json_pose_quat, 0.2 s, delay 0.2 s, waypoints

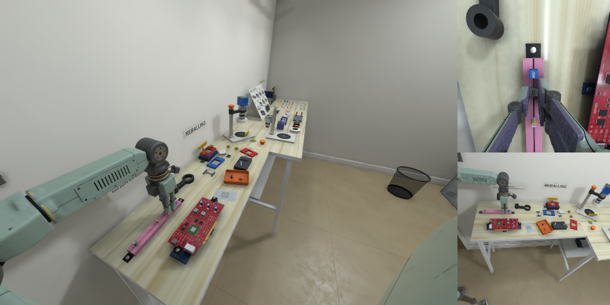R 698 -76 36, 0 0 -100, -85 -53 0, 12. Base. Camera 232 -49 521, 72 -46 -52, -54 -84 0
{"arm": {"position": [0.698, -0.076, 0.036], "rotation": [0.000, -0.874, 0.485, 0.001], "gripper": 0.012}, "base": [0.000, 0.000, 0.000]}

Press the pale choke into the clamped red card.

{"arm": {"position": [0.697, -0.077, 0.048], "rotation": [0.001, -0.873, 0.487, 0.001], "gripper": 0.000}}
